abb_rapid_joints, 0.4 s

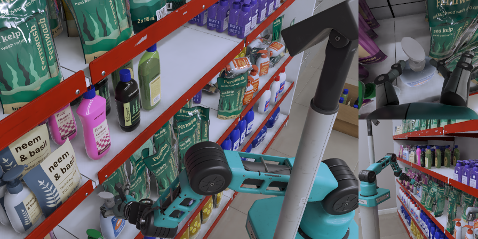R joints -88 64 93 47 -17 140, 260 616 159, 72 49 -49, 57 -82 1, 47, tips 0 -33 122, 19 83 111, 0 29 123, -19 83 111. Camera -569 558 1188, 75 -16 -64, -20 -98 0
MoveAbsJ [-87.8,64.0,92.9,47.1,-16.7,139.6], vmax, fine, tool0;
g_MoveTo 46.8;
Set_thumb [0.0,-32.9,121.5];
Set_index [19.3,83.0,111.3];
Set_middle [0.0,28.7,123.0];
Set_ring [-19.3,83.3,111.1];

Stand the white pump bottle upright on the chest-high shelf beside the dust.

MoveAbsJ [-87.8,64.0,93.0,47.1,-16.7,139.7], vmax, fine, tool0;
g_MoveTo 37.7;
Set_thumb [0.0,-27.0,121.6];
Set_index [19.3,85.6,108.9];
Set_middle [0.0,22.6,122.8];
Set_ring [-19.3,86.3,108.2];
